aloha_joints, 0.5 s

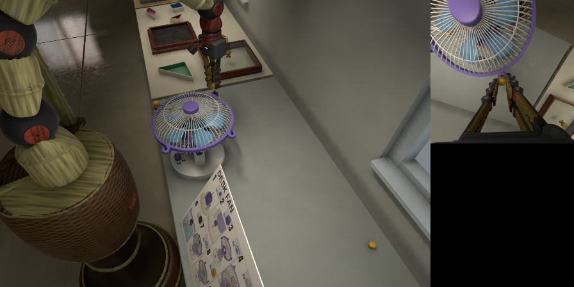R joints -43 15 28 88 0 50 -1, 458 402 1036, 0 -1 -100, -70 71 -1, 17. Torso joints 269. Base. Camera 569 -473 1684, -9 66 -75, 99 9 -5
[-0.756, 0.259, 0.484, 1.532, -0.006, 0.866, -0.015, 0.13, 0.269, 0.000, 0.000, 0.000]

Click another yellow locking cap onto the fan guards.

[-0.757, 0.266, 0.494, 1.535, -0.007, 0.843, -0.014, 0.05, 0.269, 0.000, 0.000, 0.000]
